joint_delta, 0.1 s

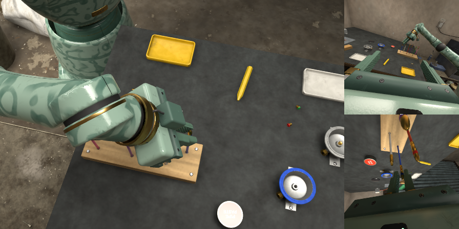R joints 121 24 -74 57 135 -97 -3, 735 -110 138, 22 54 -81, -92 38 1, 14. L joints -48 72 101 141 141 -35 173, 455 258 240, 67 -74 -10, -74 -67 6, 110. Torso joints 104. Camera 861 -239 627, -32 24 -92, 60 80 0

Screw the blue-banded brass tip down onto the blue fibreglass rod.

R494477519444537452424500 L500500500500501500500500
